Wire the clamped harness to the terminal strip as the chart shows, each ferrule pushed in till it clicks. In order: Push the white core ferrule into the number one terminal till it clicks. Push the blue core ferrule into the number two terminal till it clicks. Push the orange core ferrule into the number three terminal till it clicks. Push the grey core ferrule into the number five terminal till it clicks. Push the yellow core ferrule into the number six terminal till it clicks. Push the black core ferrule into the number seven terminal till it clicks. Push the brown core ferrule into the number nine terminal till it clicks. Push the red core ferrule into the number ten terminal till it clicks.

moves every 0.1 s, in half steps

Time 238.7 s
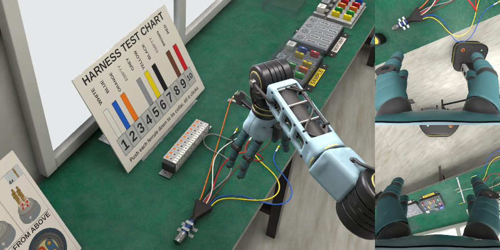C544 R632693529500600500419500441112t519434631i519566631m481566631r481434631e707653540 L540719451500600500581500559112t519566631i519434631m481434631r481566631e576675385

R504500498 L504498498
R504494498 L504492498
R504480498e497482499 L504478498e499482503
R503460501e497464499 L504460498e499464503
R504444500e497450499 L504444498e499448503
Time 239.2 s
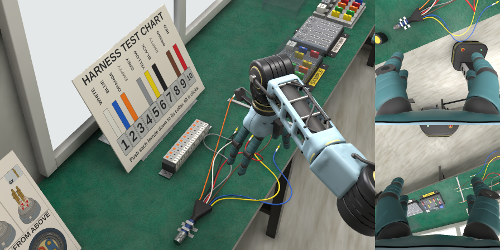C544 R632690529500600500419500441112t519434631i519566631m481566631r481434631e707650540 L540716451501600500581500559112t519566631i519434631m481434631r481566631e577673385

R504438500e497446499 L504438498e499442503
R504438498e497444499 L502438499e499442503
R502446499e498446501 L503446501e498444501
R502462499e499454503 L503462501e498456501
hold
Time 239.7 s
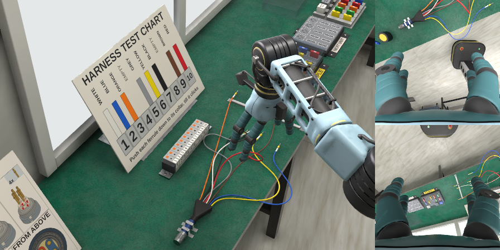C544 R632678529500600500419500441112t519434631i519566631m481566631r481434631e706639540 L540705451500600500581500559112t519566631i519434631m481434631r481566631e577662385

hold
L504496498
hold
hold
B501501501
B504505505
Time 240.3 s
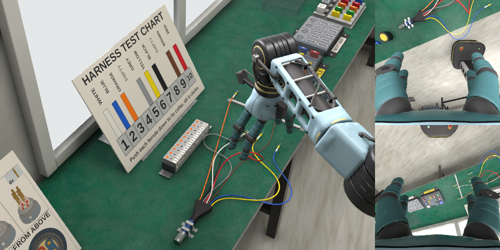C544 R632678529500600500419500441112t519434631i519566631m481566631r481434631e706638540 L540704451500600500581500559112t519566631i519434631m481434631r481566631e576660385

B510513512
B518523521
B524532528
B529539535
B533545540
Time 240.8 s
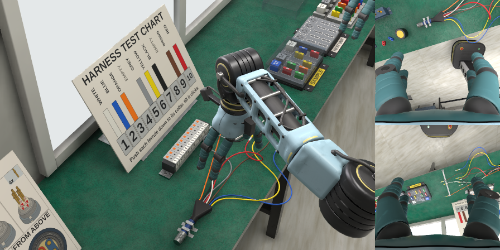C544 R603678523500600500426500433112t519434631i519566631m481566631r481434631e680638542 L520704436500600500574500567112t519566631i519434631m481434631r481566631e564660375

B536549544
B537551546
B538552546
B537551545
B535549543
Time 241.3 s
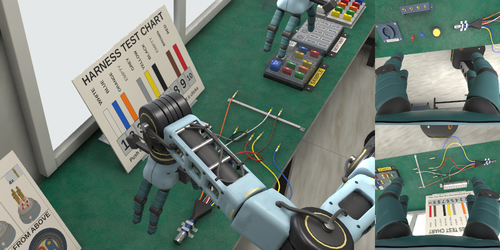C544 R555678505500600500438500421112t519434631i519566631m481566631r481434631e629638537 L488705405501600500562500579112t519566631i519434631m481434631r481566631e543660353

B532544540
B528538534
B523530527
B517522520
B510513512
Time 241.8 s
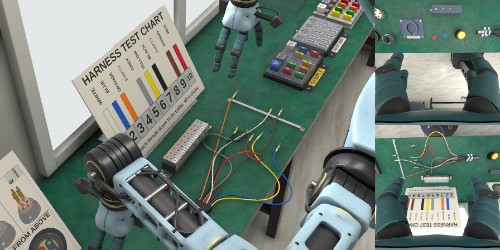C544 R527678489500600500447500415112t519434631i519566631m481566631r481434631e594638529 L472705383501600500553500585112t519566631i519434631m481434631r481566631e531660336

hold
hold
hold
hold
hold
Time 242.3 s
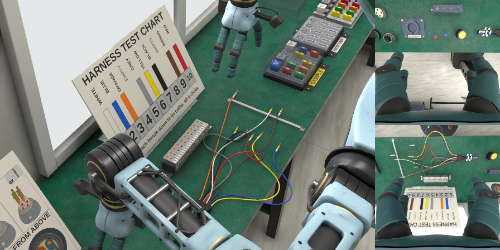C544 R528678489500600500447500415112t519434631i519566631m481566631r481434631e592638528 L472704383500600500553500585112t519566631i519434631m481434631r481566631e531660335

hold
hold
hold
hold
hold
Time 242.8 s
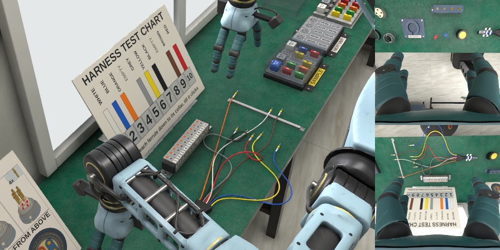C544 R527678489500600500447500415112t519434631i519566631m481566631r481434631e592638528 L472704383501600500553500585112t519566631i519434631m481434631r481566631e531660335

hold
E496500
E477502
E446504
E412506
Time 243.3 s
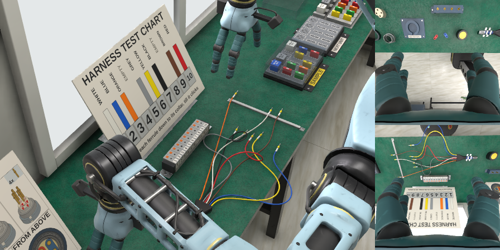C544 R527678489500600500447500415112t519434631i519566631m481566631r481434631e592638528 L472704383501600500553500585112t519566631i519434631m481434631r481566631e531660335

E388507
E379508
E387508
E412506
E447503
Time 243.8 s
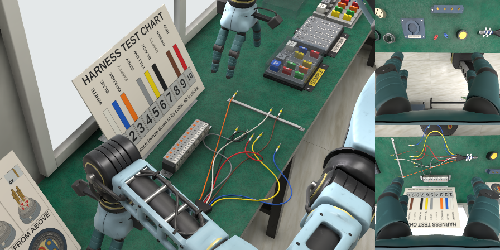C544 R527678489500600500447500415112t519434631i519566631m481566631r481434631e592638528 L472704383501600500553500585112t519566631i519434631m481434631r481566631e531660335

hold
hold
hold
hold
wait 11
R518516524497516500500t500507500i500493500m500493500r500507500
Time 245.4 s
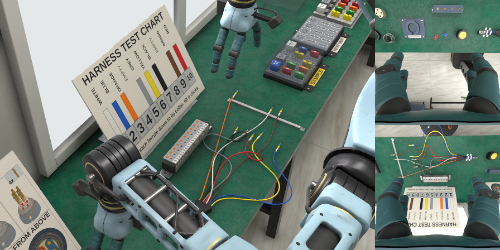C544 R527678489500600500447500415112t519434631i519566631m481566631r481434631e592638528 L472704383501600500553500585112t519566631i519434631m481434631r481566631e531660335

R532532550493532499500t500512500i500488500m500488500r500512500
R544546569490544499500t500511500i500489500m500489500r500511500
R546552578489548497500t500511499i500489499m500489499r500511499e561526564
R548552577489548497500t500511499i500489499m500489499r500511499e563526558
R548552577489550497500t500511494i500489496m500489496r500511496e568528554
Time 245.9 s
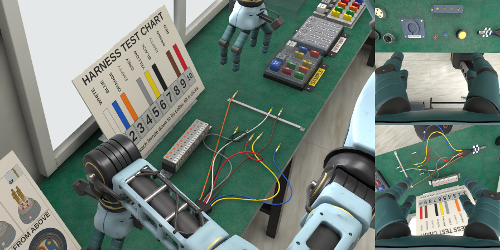C544 R534686501500600493426495432081t519452631i519549631m481549631r481451631e602642540 L472704383501600500553500585112t519566631i519434631m481434631r481566631e531660335

R549552575489550497500t500514486i500488488m500488488r500512488
R548552577487550496500t500516483i500483482m500483482r500517482
R548552577487550496500t500513486i500486484m500486484r500514484
R548552577489550497500t500509491i500489489m500489489r500511489
R548554577490550496500t500508495i500491493m500491493r500509493e572540533
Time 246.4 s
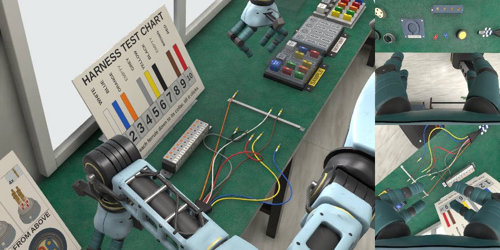C544 R543697517498599485407493463039t519474611i519528613m481528613r481472613e616650550 L472704383501600500553500585112t519566631i519434631m481434631r481566631e531660335

R549554575490550496500t500509498i500491496m500491496r500509496
R549552575490548496500t500508499i500491498m500491498r500509498
R549552575489548497500t500505500i500494499m500494499r500506499
R548552577489550497500t500504500i500495500m500495500r500505500
R548554577489550497500t500501500i500499500m500499500r500501500
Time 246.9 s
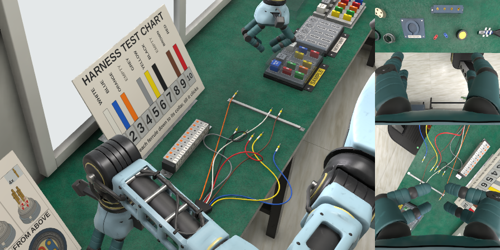C544 R552708532494597478400493497017t519484609i519517609m481517609r481483609e631660555 L472704383501600500553500585112t519566631i519434631m481434631r481566631e531660335

R548554577490550496500t500504497i500493496m500493496r500507496
R549554575490550496500t500501500i500497500m500497500r500503500
R548552574490550496500t500504498i500494497m500494497r500506497
R548552574490550496500t500499501i500501501m500501501r500499501
R546554575489550497500i500501502m500501502r500499502
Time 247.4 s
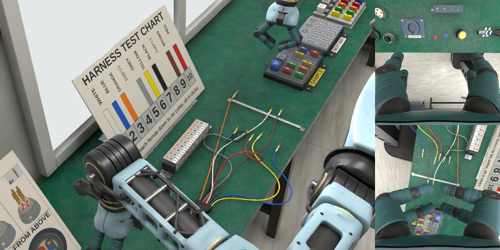C544 R561719547488596473406497533008t519488607i519512607m481512607r481488607e644671556 L472704383501600500553500585112t519566631i519434631m481434631r481566631e531660335

R545552571492546497500i500502502m500502502r500498502
R534536551494534497500
R521520527
R510506510500508500500
hold
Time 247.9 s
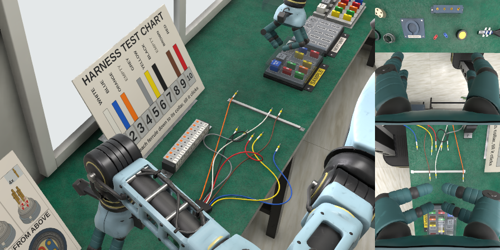C544 R567726557483595472415500552012t519486608i519514609m481514609r481486609e651676555 L472704383501600500553500585112t519566631i519434631m481434631r481566631e530660335

hold
hold
L501500499
L499504496504496499500
L490514490510490496500e494526494
L480530486517482492500e486554491
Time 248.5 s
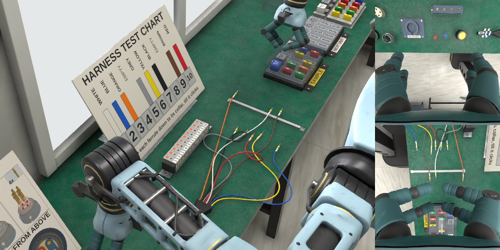C544 R567726557483595473415500553012t519486608i519514609m481514609r481486609e651677554 L471705383501600502551498586112t519566631i519434631m481434631r481566631e530662334

L469548486523474489500e479576493
L463570494528470483500e469598500
L460592511533468476500e460616514
L460610539533470470500e446628534
L463624576528474463500e435630562
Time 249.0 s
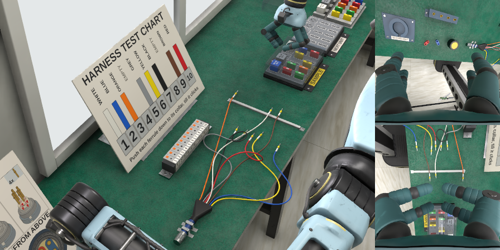C544 R567726557483595473415500553012t519486608i519514609m481514609r481486609e651677554 L464719383512596523531474592112t519566631i519434631m481434631r481566631e524681335

L468628619523482460500e422624594
L478620663514492460500e415608627
R501500501 L492602697504500462500e413582654
L506576719494510469500e420554675
L519546726483516477500e431524689
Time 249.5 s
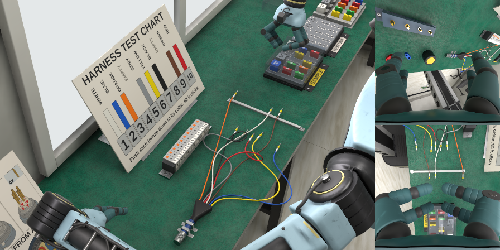C544 R567726557483595473415500553012t519486608i519514609m481514609r481486609e651677554 L460743414537586534515458590112t519566631i519434631m481434631r481566631e507702360

L529518719475522489500e447494694
L536492701469522500500e462472687
L536474676466522511500e481454671
L533462647467518518500e494446653
L528456616470514521500e505444627
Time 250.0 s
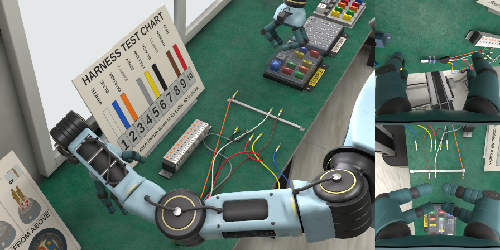C544 R567726558483595473415500553012t519486608i519514609m481514609r481486609e651677554 L466743453543590510527477593112t519566631i519434631m481434631r481566631e499698396

L524458586477510520500e508450602
L517466559483508517500
L510478533489504511500
L506488514
hold
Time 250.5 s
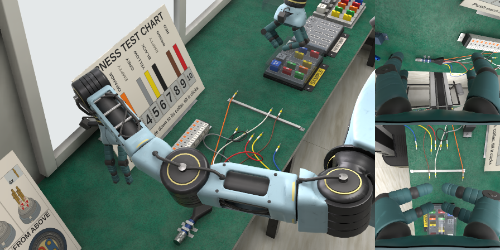C544 R567726558483595473415500553012t519486608i519514609m481514609r481486609e651676554 L469737466534594496534492594112t519566631i519434631m481434631r481566631e501691410

hold
hold
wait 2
L503498494
L504498493
hold
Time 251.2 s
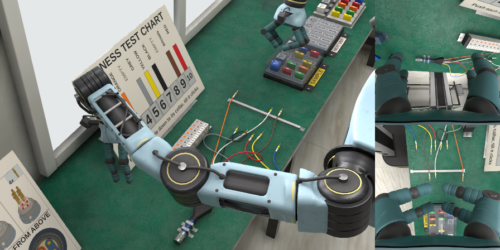C544 R567726558483595472415500553012t519486608i519514609m481514609r481486609e651676554 L469737466534594496534492594112t519566631i519434631m481434631r481566631e501691410

hold
hold
R500538492499498501500t500496500i500504500m500504500r500496500
R499576484496496501500t500489501i500512501m500512501r500488501
R497606480496496501500i500511501m500511501r500489501
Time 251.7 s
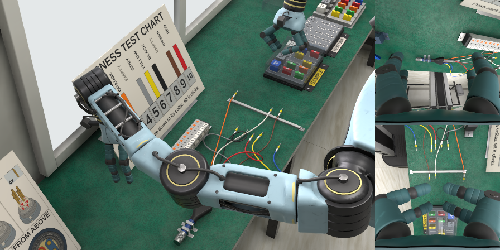C544 R567731557483594471415500552021t519481609i519518609m481518609r481482609e651677555 L469737465534594496534492594112t519566631i519434631m481434631r481566631e501691410

R499618479494496503500
R499622479496496504500e486522508
R500622477496496504500e480522508
R500622477496496504500e470520510
R500614480496496504500e466520511
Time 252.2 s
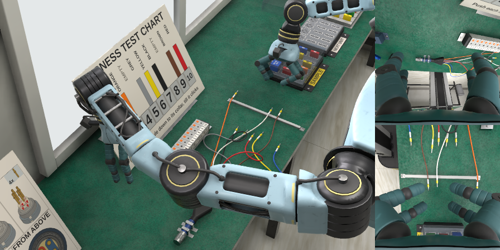C544 R566755553482593467413501549034t519475609i519525610m481525610r481475610e648681556 L469737465534594496534492594112t519566631i519434631m481434631r481566631e501691410

R501584484e473518507 Le503502506
hold
hold
hold
hold
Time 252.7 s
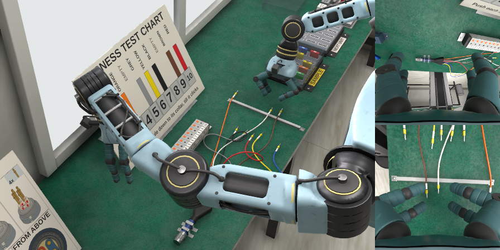C544 R566766551482592466412500548034t519475609i519525610m481525610r481475610e645683557 L469737465534594496534492594112t519566631i519434631m481434631r481566631e501691410

hold
R492514486514500492500t500512499i500489499m500489499r500511499
R485530473528502486500
R478540463540502480500t500506499i500492499m500492499r500508499e438504511 Le501500504
R476544459543504478500t500504497i500492495m500492495r500508495
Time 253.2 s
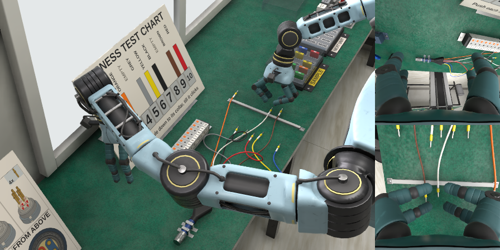C544 R565770548488596477413501549015t519485609i519516609m481516609r481484609e640683558 L469737465534594496534492594112t519566631i519434631m481434631r481566631e501691410

R476546462541504479500t500502500i500497500m500497500r500503500
R480546466537504480500t500505498i500493496m500493496r500507496
R486542474527502487500t500499502i500501502m500501502r500499502
R493538484t500503498i500494497m500494497r500506497
R499526493t500499502i500502503m500502503r500498503
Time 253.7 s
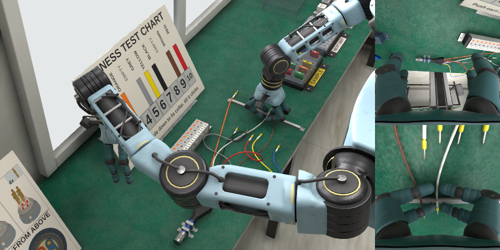C544 R561779543500600498414500551007t519488608i519511607m481511607r481489607e625684559 L469737465534594496534492594112t519566631i519434631m481434631r481566631e501692410

hold
Rt500498502m500504504r500496504
Ri500502501m500505504r500495504
Rm500506505r500494505
Rm500507505r500493505
Rt500505500i500495500m500499504r500501504
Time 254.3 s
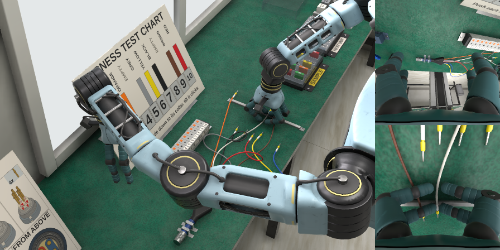C544 R561781543500600501414500551009t519487609i519513609m481510606r481490606e624685559 L469737465534594496534492594112t519566631i519434631m481434631r481566631e501692410

Rm500498503r500502503
Rt500505500i500495500
Rt500505500i500495500m500497503r500503503
Rt500505500i500495500m500502503r500498503
Rt500506499i500494499
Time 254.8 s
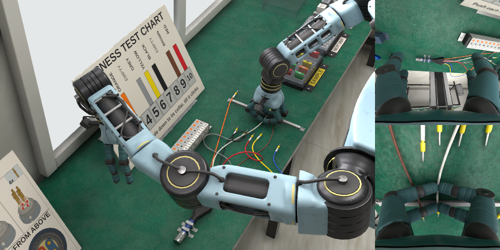C544 R561780543500600501414499551000t519494611i519507611m481506607r481494607e624685559 L469737465534594496534492594112t519566631i519434631m481434631r481566631e501692410

Rt500501498i500498498m500502502r500498502
Rt500504496i500494495m500497500r500503500
R504504499
R504502499
R501482496493502504500e520508500
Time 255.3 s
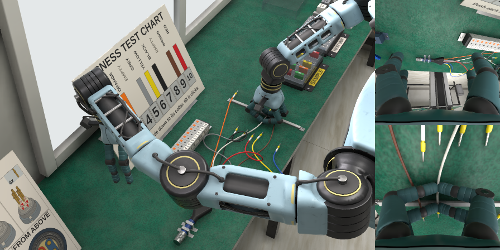C544 R561780543500600501414500551000t519494610i519507610m481506606r481495606e624685559 L469737465534594496534492594112t519566631i519434631m481434631r481566631e501692410

R497452492486504511500
R494438489482504515500
R496450490t500505497i500493496m500497498r500503498
Ri500493495m500496497
R500490497t500505496i500492495r500504497
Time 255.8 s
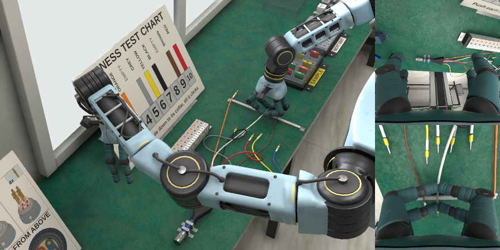C544 R560772541493599492415498552000t519494610i519507610m481506608r481494608e631684559 L469737465534594496534492594112t519566631i519434631m481434631r481566631e501692410

Rt500506496i500492494m500495497r500505497
Rt500506495i500491493m500494496r500505496 L501500499
Rr500506496
Rt500507495i500490493m500493495r500507495
Rt500507495i500490492
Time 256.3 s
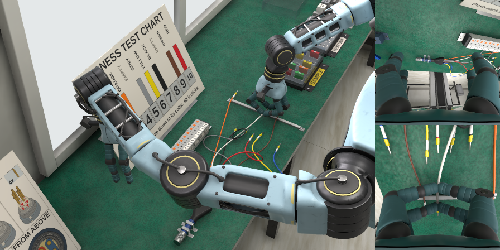C544 R560772541493599492415498552000t519495609i519507610m481506608r481495608e632684559 L469737465534594496534492594112t519566631i519434631m481434631r481566631e501692410

Rt500507494i500489491m500492494r500508494
R501498496i500488491
Rt500508494m500491493r500509493
Ri500488490
Rt500508493i500487489m500490492r500510492
Rt500509493m500489491
Ri500486489r500511491
R506500497t500509492i500486488m500488490r500512490
R523510486500502500500i500485487
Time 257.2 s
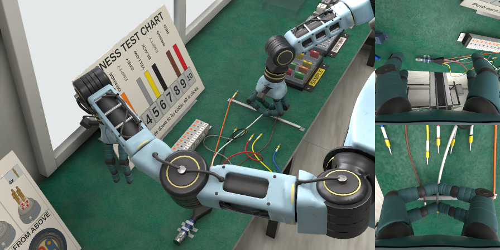C544 R560772541493599492415498552000t519495609i519506609m481506608r481495608e632684559 L469737465534594496534492594112t519566631i519434631m481434631r481566631e501692410

R543522475500506500500t500510492m500487489r500513489
R558528465500508500500t500510491i500484486
R565524458500508500500m500487488r500513488
R567516454500510500500i500484485m500486487r500514487
R564508451500510500500t500511491i500483485
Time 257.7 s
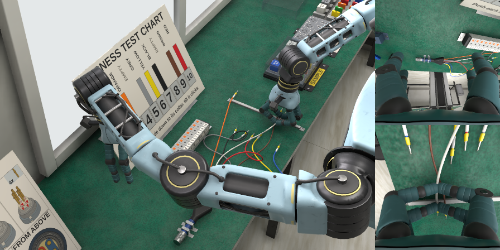C544 R571777535492599492417498556000t519495609i519506609m481506608r481495608e640686558 L469737465534594496534492594112t519566631i519434631m481434631r481566631e501692410

R545502461t500511490i500483484m500485486r500515486
R526500477t500512490
Rt500512489i500482483m500484485r500516485
Ri500482482
Rm500484484r500517484
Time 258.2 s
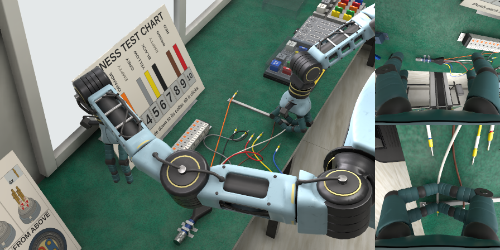C544 R576777530492599492419498559000t519495609i519505609m481505608r481495608e644687557 L469737465534594496534492594112t519566631i519434631m481434631r481566631e501692410

Rt500513488i500481481m500483483r500517483
R494482494494500506500
R483450486483502514500i500480480m500482482r500518482
R473422479473504524500t500513487i500480479r500518481
R466408474467506530500t500514487m500482481r500518481
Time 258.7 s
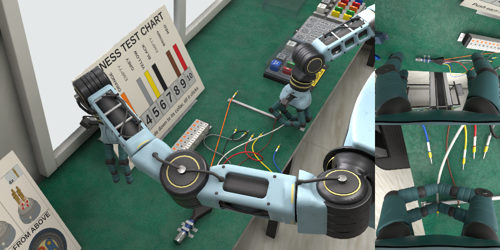C544 R573769528484597483420497560000t519496609i519505609m481505608r481495608e649686555 L469737465534594496534492594112t519566631i519434631m481434631r481566631e501692410

R459408473465506532500i500479477m500481480r500519480
R449416472463506534500t500514486
R441428471463506534500m500481479r500519479
R434440470463506534500t500515485i500479476m500480478
R427452469463506534500i500478475r500520478
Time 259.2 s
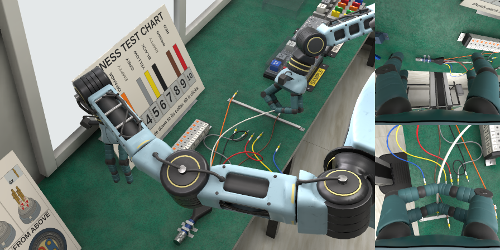C544 R562754522463584462424495564000t519496608i519505609m481505608r481495608e655685553 L469737465534594496534492594112t519566631i519434631m481434631r481566631e501692410

R421462466463504534500m500480477r500520477
R417468464463504534500e453500518
R415472466463506534500e448500518
R411476467463508534500
R407480466463508534500
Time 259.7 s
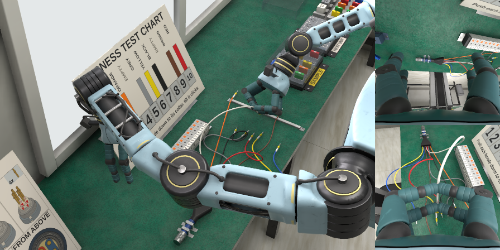C544 R544747514445562444427496568000t519496608i519505609m481505608r481495608e646685556 L469737465534594496534492594112t519566631i519434631m481434631r481566631e501692410

R400488464465508535500
R394494461466508534500
R390502457467508532500e421592494
R388510456469508528500e424616480
R387516454470508527500m500481479r500520477e428632464
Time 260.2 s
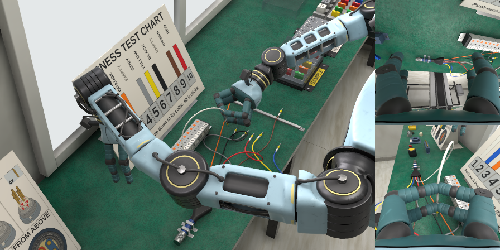C544 R522746506433535435429497571000t519496608i519505609m481505607r481495608e631697557 L469737465534594496534492594112t519566631i519434631m481434631r481566631e501692410

R388520456472508525500t500514487i500480478m500482482r500518480e428638447
R390522454472508525500t500512489i500482482m500484485r500516484e427638429
R390522454473508524500t500511491i500484485m500486488r500514487e424636409
R397524456474508523500t500509493i500486488m500489491r500512490e424624398
R410528457477508520500t500507495i500489491m500491493r500509492e428606394
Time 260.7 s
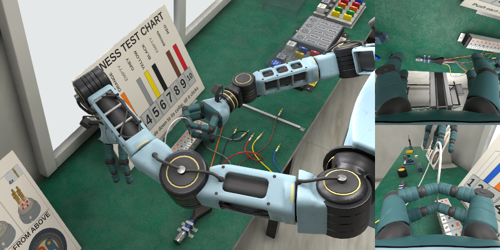C544 R500750498427511432432499573000t519495609i519505609m481505607r481495608e615723544 L469737465534594496534492594112t519566631i519434631m481434631r481566631e501692410

R427528457482506515500t500506496i500491493m500494496r500507495e437582397
R441528457486506511500t500504497i500494495m500497498r500504497e444562406
R459524464491504508500e458542426
R477516474i500492494m500496497r500505496
R492508486497502503500t500505497m500495497
